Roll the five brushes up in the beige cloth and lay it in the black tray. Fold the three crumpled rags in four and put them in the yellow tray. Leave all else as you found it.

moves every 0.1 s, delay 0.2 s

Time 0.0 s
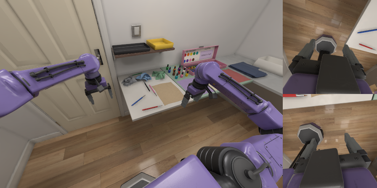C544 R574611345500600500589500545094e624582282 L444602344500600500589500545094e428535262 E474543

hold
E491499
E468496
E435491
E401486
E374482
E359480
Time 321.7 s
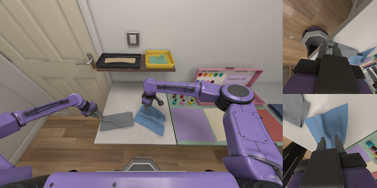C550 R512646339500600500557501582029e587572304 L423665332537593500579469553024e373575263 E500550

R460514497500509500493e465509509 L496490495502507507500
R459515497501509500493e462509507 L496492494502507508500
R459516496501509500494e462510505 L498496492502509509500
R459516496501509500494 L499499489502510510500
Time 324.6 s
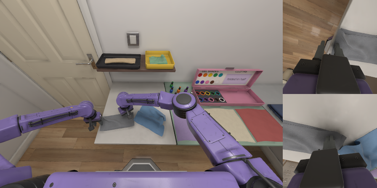C550 R474671335500600500581500558000e547587306 L423670318500600500598500518035e373575263 E500550

R505501500e508503500
R503500500e505503500
hold
hold
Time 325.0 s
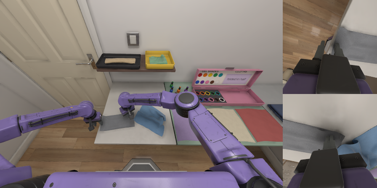C550 R477671335500600500581500558000e550586306 L423670318500600500598500518035e373575263 E500550

hold
R500493500500500500507 L500496499500500500503
R501485500500499500510 L500491499500500500504
R508474500500495500500 L502490500
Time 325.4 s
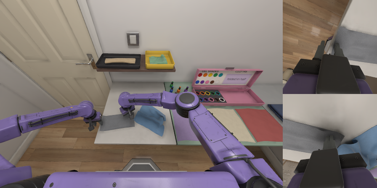C550 R477670335500600500581500558002e550587306 L423670318500600500598500517037e373575263 E500550

R516468498500491500504 L504493501500500499500
R527469497499488500500e532483505 L507496502
R535474496499488500504e540486503 L508499503500500499500
R540479496499488500500 L509500503500501499500
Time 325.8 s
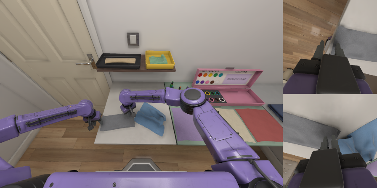C550 R480662334500600501577500563014e554581307 L424668318501600500598499517039e373575262 E500550

R542482496500489500504 L509500503500501498500
R543485495500488500500 L509500502
R543487494499488499503e544491493 L509500502
R538490495499488499500e536497493 L507500502500500499500
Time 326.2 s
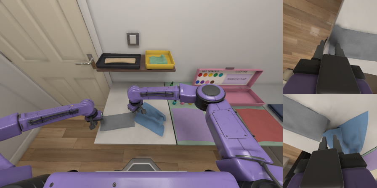C550 R493654333499600500568500574022e568576308 L426667319503600500599497517039e374574264 E500550

R532494496499490499500
R523497496500492499500 L502500501500500499500
R516498497500495500500
R512498497500496500500
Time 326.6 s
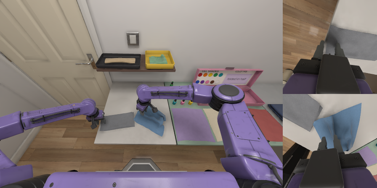C550 R506651331500600500557500582025e581574306 L428667319504600500599496517039e374574266 E500550

R512499498499497500500
R512499498499497499500
R512499498500497499500
R511499498500497500500
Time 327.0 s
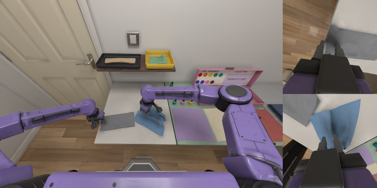C550 R511650331500600500553500585025e587573304 L429667320504600500599496516039e375574266 E500550

R511499498500497500500 L500501500
R511499497e510503496
R512499498500497500500
R512500498500497500500
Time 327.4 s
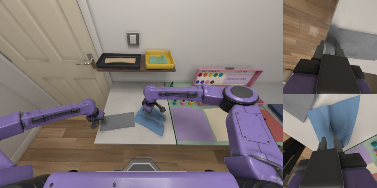C550 R514650330500600500550500587025e590573303 L429667320504600500599496517039e374574266 E500550

R511500498500497500500
R511499497500497500500 L500500499
R511498497500497500503
R511499497500497500500 L500501500
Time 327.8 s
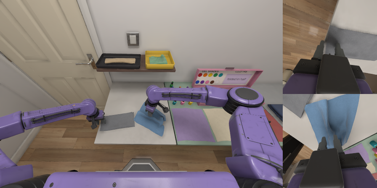C550 R518650329500600500547500588025e594574301 L429668320504600500599496516039e375574266 E500550

R511499498500497500500 L500501500
R512499498500497500500
R512499498500496500500
R512499497500496499500
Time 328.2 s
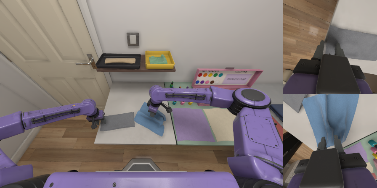C550 R522650328499600500544500590028e598573299 L429668320504600500599496516039e375574266 E500550

R511499497500496499500e508503495
R511499497500496500500 L500501500
R511500498499496500500
R511500498499496500500 L500501500
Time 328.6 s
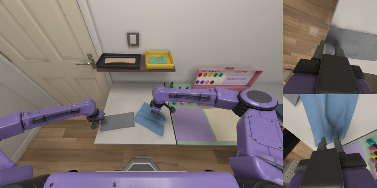C550 R526649328500600500540500592028e601573297 L429668319504600500599496516039e375574266 E500550

R511499497500496500503
R511499497500496500500 L500501500
R511499497500495500500 L500501500
R511499497500495500500
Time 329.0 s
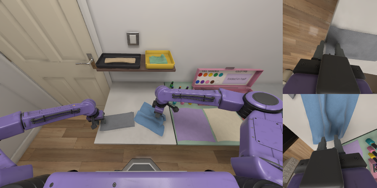C550 R530649327500600500535500594031e604573295 L429668319504600500599496517039e375574266 E500550

R511499497500494500500 L500502500
R512499497500494500500
R511500497500494500500 L500502500
R510500497500493500500 L500502500
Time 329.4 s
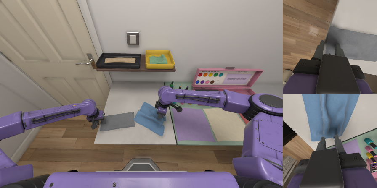C550 R534648326500600500529500596031e608573293 L429669320504600500599496517039e375574266 E500550

R509500497500493499503 L500503499
R508500498500492499500 L500503499
R506499498500492500500 L500503500
R504499499500493500500e504505497 L500502500
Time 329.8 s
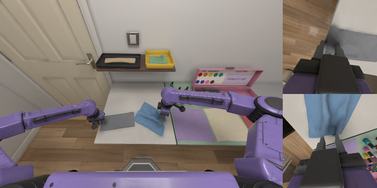C550 R537648325500600500521500598034e611573290 L429669319504600500599496517039e375574267 E500550

R502499499500495500500e502505498
Re501503499 L500501500
hold
hold
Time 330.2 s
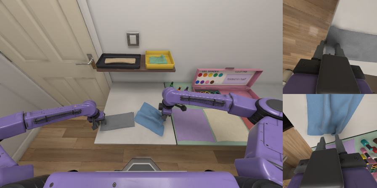C550 R539649324500600500513500599034e612575289 L429671319504600500599496516039e375575267 E500550

hold
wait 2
L500500500500500500497
L501500500
L502501500500500499496
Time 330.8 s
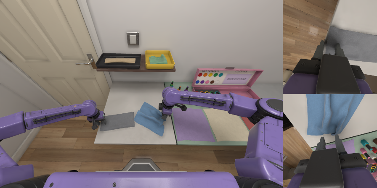C550 R539648324500600500513500599034e612575289 L429670320504600500599496516039e375575267 E500550

L503501501
L503501501500500499495
L503500501
L503500500501500499496
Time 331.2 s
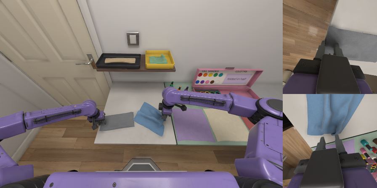C550 R539648324500600500513500599034e612575289 L429670320505600501598495517027e375575267 E500550

L503500500
L503501500500500499495
L503500500500500498500
L504500501500500498495
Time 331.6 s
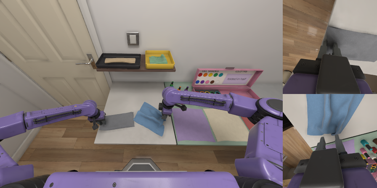C550 R539648324500600500513500599034e612575289 L431670320506600501598494516018e375575267 E500550

hold
L503501501500501499496
L503501500
L504501500500500499497
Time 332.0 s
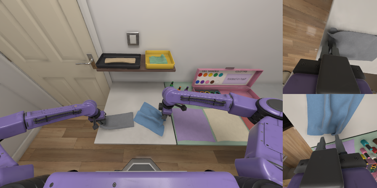C550 R539648324500600500513500599034e612575289 L432670320508600501598492516011e375575267 E500550

L504501500
L503501501500500500497
hold
L501501500500500500504
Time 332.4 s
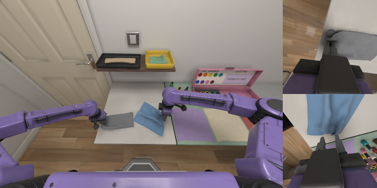C550 R539648324500600500513500599034e612575289 L433670320509600501598491516004e375575268 E500550

hold
L500501500500500500497
L501501500
hold
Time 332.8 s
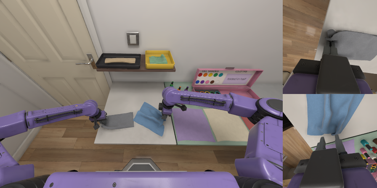C550 R539648324500600500513500599034e612575289 L433670320509600502598491516006e376575268 E500550

hold
hold
L500501500500500500504
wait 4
R502500499 L500499499500500501500
R505500498 L500498498499500502500
R509499497 L501494497499500503500
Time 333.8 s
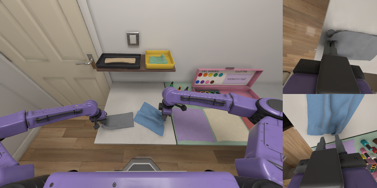C550 R539648324500600500513500599034e612575289 L433670320509600502598491516004e376575268 E500550

R513498497 L503491497499500504500
R517497497 L504487498
R520497496 L506484499500500503500
R523497497 L508479500499500503500
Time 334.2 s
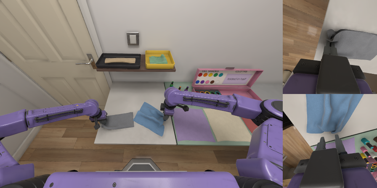C550 R543648323500600500513500599034e615574286 L434667319505600501599495516004e376573269 E500550

R525497497 L511477501
R527497497 L513476502499501503500
R527496497 L515477503500501503500
R527496497 L517480502499500505500
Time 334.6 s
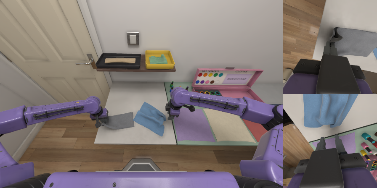C550 R550647322500600500513500599034e620574281 L437661320502600500599498516004e377571270 E500550

R527496497 L518482503499500507500e517488522
R527496496 L519485503498500509500e522487527
R528496496 L521486504498500510500e527487530
R527495496 L523488503498500510500
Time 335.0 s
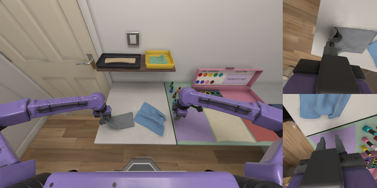C550 R559645321500600500513500599034e625573274 L442654321496600499599504516004e381566276 E500550

R525496496 L524490503499500510500
R520496497 L521493503499500508500
R515498497 L516495503499500506500
L509498502
